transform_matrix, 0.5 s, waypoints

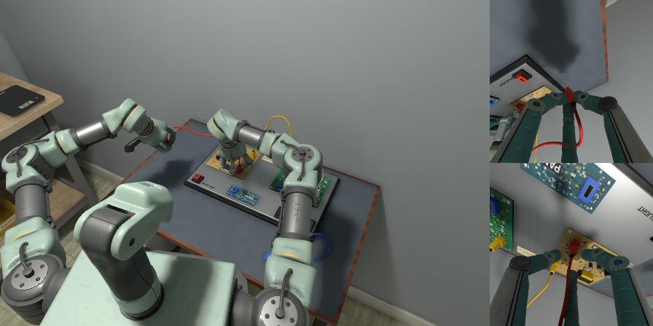R 648 -55 936, 33 -13 -93, 36 93 -1, 35, tips 0 -26 147, 23 13 147, -20 13 147. L 636 190 1008, 52 -15 -84, 31 95 2, 6, tips 0 11 147, 7 -9 146, -5 -9 146. Base. Camera -158 -182 1744, 70 9 -71, 14 -99 1
right matrix: -0.875 0.356 0.330 0.648 0.330 0.935 -0.134 -0.055 -0.356 -0.009 -0.935 0.936; gripper: 0.035; thumb: 0.000 -0.026 0.147; index: 0.023 0.013 0.147; middle: -0.020 0.013 0.147
left matrix: -0.798 0.308 0.518 0.636 0.268 0.951 -0.152 0.190 -0.540 0.018 -0.842 1.008; gripper: 0.006; thumb: 0.000 0.011 0.147; index: 0.007 -0.009 0.146; middle: -0.005 -0.009 0.146
base: 0.000 0.000 0.000

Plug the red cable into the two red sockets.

right matrix: -0.878 0.355 0.320 0.648 0.332 0.935 -0.126 -0.055 -0.344 -0.004 -0.939 0.942; gripper: 0.037; thumb: 0.000 -0.026 0.146; index: 0.024 0.014 0.147; middle: -0.023 0.013 0.147
left matrix: -0.798 0.308 0.518 0.636 0.268 0.951 -0.152 0.190 -0.540 0.017 -0.842 1.008; gripper: 0.028; thumb: 0.000 -0.026 0.117; index: -0.007 0.019 0.129; middle: 0.008 0.019 0.128
